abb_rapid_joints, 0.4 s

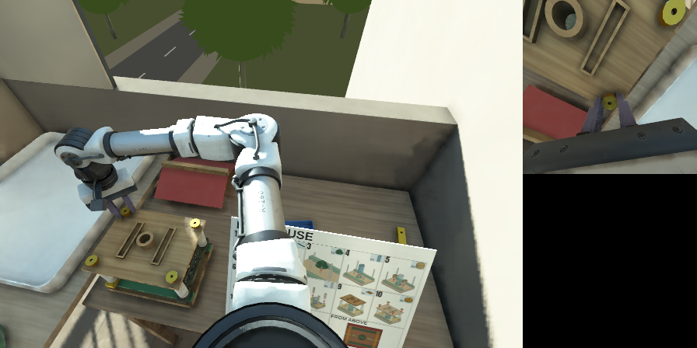R joints -2 94 -95 95 -87 85 -122, 592 408 172, 0 0 -100, -63 78 0, 25. Torso joints 666. Base. Camera 249 7 718, 68 6 -73, 9 -100 0
MoveAbsJ [-2.0,93.6,-95.0,94.8,-86.8,84.6,-122.4], vmax, fine, tool0;
g_MoveTo 24.6;
Set_torso [666.2];
Set_base [0.0,0.0,0.0];

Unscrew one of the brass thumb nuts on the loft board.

MoveAbsJ [-2.0,93.4,-94.8,94.9,-87.0,84.8,-111.0], vmax, fine, tool0;
g_MoveTo 39.6;
Set_base [0.1,-0.1,0.0];
